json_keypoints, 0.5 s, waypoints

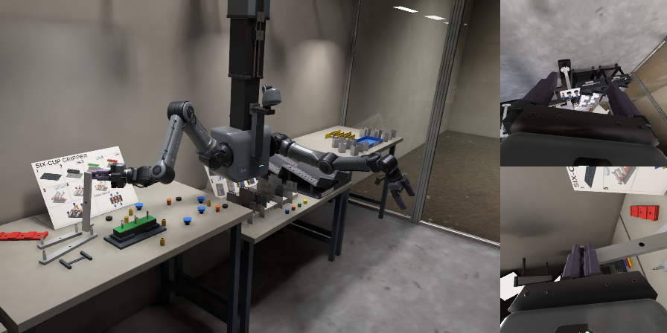R -4 -821 1113, -64 -77 0, 8 -7 -99, 10. L 807 308 978, 43 37 -83, -9 93 37, 94. Base. Camera 1464 -1425 1658, -67 68 -31, 70 71 5
{"right": {"points": [72.8, -728.7, 1112.4, -5.6, -819.5, 1127.8, -3.0, -821.7, 1097.5]}, "left": {"points": [755.7, 264.0, 1077.4, 802.2, 360.7, 999.1, 812.2, 255.1, 957.5]}, "base": [0.0, 0.0, 0.000]}

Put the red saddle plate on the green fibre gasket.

{"right": {"points": [71.6, -735.3, 1139.8, -6.2, -826.6, 1150.6, -4.5, -828.2, 1130.4]}, "left": {"points": [755.6, 263.6, 1077.0, 802.0, 360.3, 998.6, 812.1, 254.6, 957.1]}, "base": [0.0, -0.1, 0.000]}
